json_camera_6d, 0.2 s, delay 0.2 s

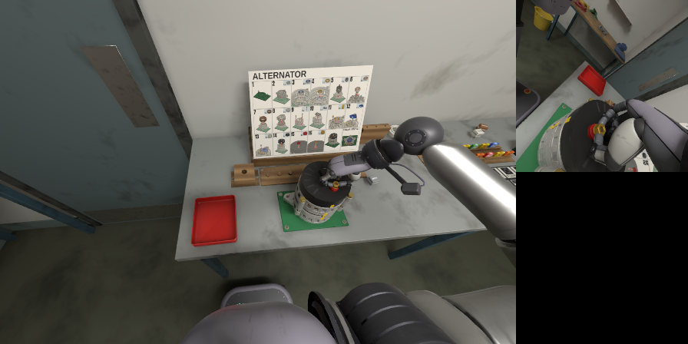R 199 36 489, 2 58 81, -99 -11 11, 4, tips 12 27 90, 17 50 92, 5 37 55, -8 34 49. Base. Head -6 54. Camera 615, 0 -58 -81
{"arm": {"position": [0.199, 0.036, 0.489], "rotation": [-0.157, 0.803, -0.575, -0.987, -0.115, 0.109], "gripper": 0.004, "thumb": [0.012, 0.027, 0.090], "index": [0.017, 0.050, 0.092], "middle": [0.005, 0.037, 0.055], "ring": [-0.008, 0.034, 0.049]}, "base": [0.000, 0.000, 0.000], "head": [-0.098, 0.949]}

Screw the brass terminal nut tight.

{"arm": {"position": [0.198, 0.037, 0.487], "rotation": [0.417, 0.738, -0.530, -0.909, 0.346, -0.233], "gripper": 0.009, "thumb": [0.012, 0.022, 0.090], "index": [0.017, 0.054, 0.092], "middle": [0.005, 0.037, 0.056], "ring": [-0.008, 0.034, 0.050]}, "base": [0.000, 0.000, 0.000], "head": [-0.097, 0.948]}
